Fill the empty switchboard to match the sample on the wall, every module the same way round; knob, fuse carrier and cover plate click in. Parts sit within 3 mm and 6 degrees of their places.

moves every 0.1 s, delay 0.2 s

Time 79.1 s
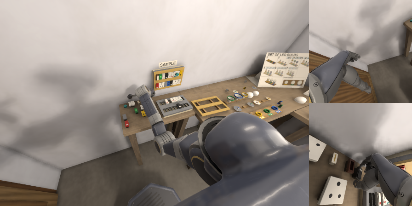C545 R493639401529595512494489599032t515514624i515579625m506544574r490541566l478539559e515622305 L384567257500600500557500418096t515512623i521394624m504394625r487393622l472396602e387559172 E465545

Rt500502500i500497500
Rt501509499i501490499m500500498r500500498l501500498
Rt501516497i501485497m500500497r500500497
Rt501517496i501483496m500500497l501500497
Rt501519496i502482496m500500497r500500497
Rm500500497r500500497l501500497
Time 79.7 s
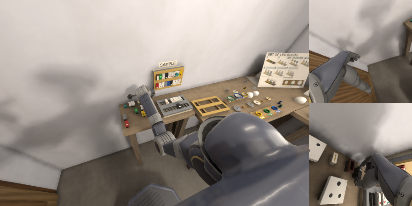C545 R493639401529595512494489599025t515519624i515574626m506544573r490541565l479539559e515622305 L384567257500600500557500418096t515512623i521394624m504394625r487393622l472396602e387559172 E465545

Rm500500497
Rm500500497r500500497l500500498
Rm500500497l500500498
R501498499
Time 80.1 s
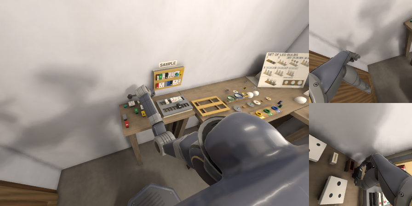C545 R493639401529595512494489599024t515520624i515574625m506544568r490540561l479539555e515622305 L384567257500600500557500418096t515512623i521394624m504394625r487393622l472396602e387559172 E465545

R502490497t502518496m500500497r500501497l500501498
R502481494
R502475492500499500500
R503473491500497500500m500501498r499501499l500501499
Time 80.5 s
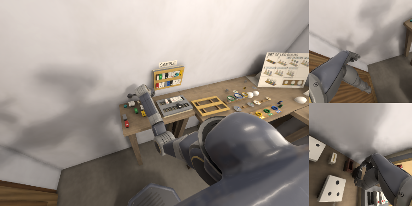C545 R494636400529595512495489599024t515520624i515574625m506544565r490541558l479540552e515622305 L384567257500600500557500418096t515512623i521394624m504394625r487393622l472396602e387559171 E465545

R501477487500489500500
R499485483500481500500
R497492482500476500500r500502499l500501499
R496497482499473500500
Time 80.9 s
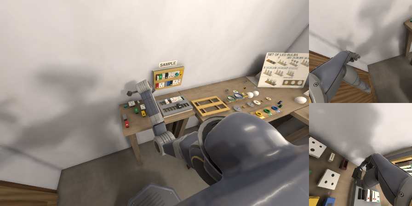C545 R494626395527595515482489598024t515520624i515574625m506545563r490542557l478541551e515622305 L384567257500600500557500418096t515512623i521394624m504394625r487393622l472396602e387559172 E465545

R497499483499473500500
R497499483500473500500
R496499483500472500500
R496499483500472500500
